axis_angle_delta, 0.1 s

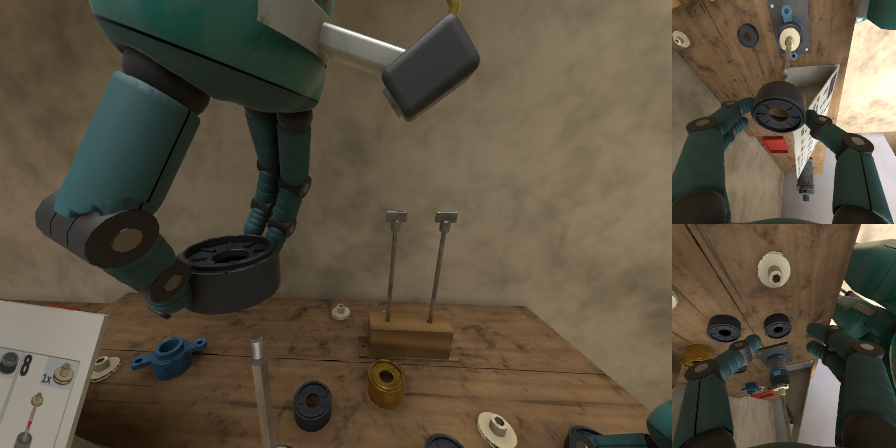R 277 -177 107, -10 49 -87, -98 10 17, 51, tips 0 -35 145, 12 33 146, -12 33 147. L 321 80 317, 15 33 -93, -96 27 -6, 56, tips 0 29 147, 12 -39 150, -12 -49 147. Base. Head 3 17. Camera 201 4 374, 96 5 -29, 5 -100 0

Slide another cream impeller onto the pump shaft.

right position: -0.7 -2.1 -2.0; rotation: -0.75 0.67 0.00 0.5; gripper: 5.1; thumb: 0.0 0.0 0.0; index: 0.0 -0.1 0.0; middle: 0.0 0.0 0.0
left position: 0.1 0.0 0.0; rotation: 0.02 1.00 -0.04 0.2; gripper: 4.1; thumb: 0.0 -0.8 -0.1; index: 0.0 1.2 -0.1; middle: 0.0 0.0 0.0
base: 0.0 0.0 0.0
head: 0.1 0.0
